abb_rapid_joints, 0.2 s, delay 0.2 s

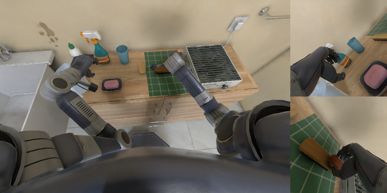R joints 42 36 -71 99 -8 -82 32, 551 -225 863, 14 -35 -92, 98 -6 17, 43, tips 15 18 124, 21 75 126, 4 76 126, -12 76 122, -27 76 110. L joints -55 22 80 125 20 -78 -51, 490 221 953, 48 1 -88, -84 30 -45, 43, tips 15 -18 124, 21 -76 125, 4 -76 125, -12 -77 122, -27 -79 109. Torso joints 555. Base. Head -5 64. Camera 95 -6 1395, 43 -4 -90, -9 -100 0
T_ROB_R: MoveAbsJ [42.1,35.6,-70.7,99.4,-8.3,-82.0,31.6], vmax, fine, tool0;
T_ROB_R: g_MoveTo 42.7;
T_ROB_R: Set_thumb [15.1,18.0,124.4];
T_ROB_R: Set_index [21.1,75.2,125.7];
T_ROB_R: Set_middle [3.9,76.2,125.6];
T_ROB_R: Set_ring [-12.5,76.3,121.7];
T_ROB_R: Set_little [-27.4,75.8,109.6];
T_ROB_L: MoveAbsJ [-55.3,22.3,80.4,124.9,19.7,-78.3,-50.7], vmax, fine, tool0;
T_ROB_L: g_MoveTo 43.4;
T_ROB_L: Set_thumb [15.3,-17.7,124.3];
T_ROB_L: Set_index [21.0,-76.2,125.3];
T_ROB_L: Set_middle [4.1,-76.0,125.0];
T_ROB_L: Set_ring [-12.4,-77.3,121.7];
T_ROB_L: Set_little [-27.3,-79.3,109.4];
Set_torso [555.5];
Set_base [0.0,0.0,0.0];
Set_head [-5.1,64.0];

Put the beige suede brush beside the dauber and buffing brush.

T_ROB_R: MoveAbsJ [41.8,36.9,-70.1,100.4,-6.2,-82.9,30.7], vmax, fine, tool0;
T_ROB_R: g_MoveTo 45.1;
T_ROB_R: Set_thumb [15.2,16.7,124.4];
T_ROB_R: Set_index [21.1,76.5,125.6];
T_ROB_R: Set_middle [3.9,77.6,125.6];
T_ROB_R: Set_ring [-12.4,76.7,121.7];
T_ROB_R: Set_little [-27.4,79.4,109.4];
T_ROB_L: g_MoveTo 43.8;
T_ROB_L: Set_thumb [15.5,-17.4,124.4];
T_ROB_L: Set_index [20.9,-76.7,125.2];
T_ROB_L: Set_middle [4.1,-75.5,125.1];
T_ROB_L: Set_ring [-12.4,-77.1,121.6];
T_ROB_L: Set_little [-27.3,-79.1,109.4];
Set_base [-0.1,-0.2,0.0];
